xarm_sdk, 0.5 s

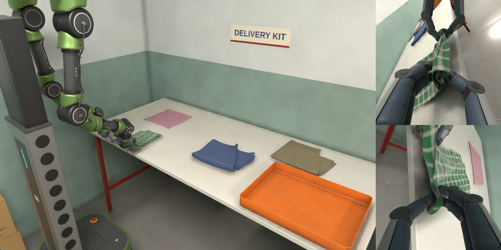R 385 -90 847, 66 47 -58, 66 0 75, 0, tips 0 -11 145, 12 6 145, -12 4 146. L 386 24 848, 36 -88 -31, -65 0 -76, 0, tips 0 10 146, 12 -8 147, -12 -7 147. Base. Camera -529 -1392 1704, 67 61 -43, 67 -75 -2
right.set_servo_cartesian([385.2, -90.1, 847.2, 127.7, -17.8, 112.0])
right.set_gripper_position(0)
right.move_thumb(0.0, -11.3, 144.8)
right.move_index(11.5, 6.0, 145.1)
right.move_middle(-11.5, 4.1, 146.3)
left.set_servo_cartesian([386.2, 23.8, 847.5, -112.1, -35.2, -144.7])
left.set_gripper_position(3)
left.move_thumb(0.0, 10.3, 146.2)
left.move_index(11.5, -7.8, 147.4)
left.move_middle(-11.5, -6.6, 147.2)
base.move(0.0, 0.0, 0.0)

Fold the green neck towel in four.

right.set_servo_cartesian([362.9, -90.1, 827.7, 126.5, -17.7, 112.7])
right.move_thumb(0.0, 14.8, 129.9)
right.move_index(11.5, -11.1, 136.0)
right.move_middle(-11.5, -16.1, 135.5)
left.set_servo_cartesian([364.7, 25.5, 827.5, -111.5, -34.6, -145.1])
left.set_gripper_position(0)
left.move_thumb(0.0, -19.8, 128.5)
left.move_index(11.5, 15.7, 134.3)
left.move_middle(-11.5, 17.4, 134.5)
base.move(0.1, 0.0, 0.0)
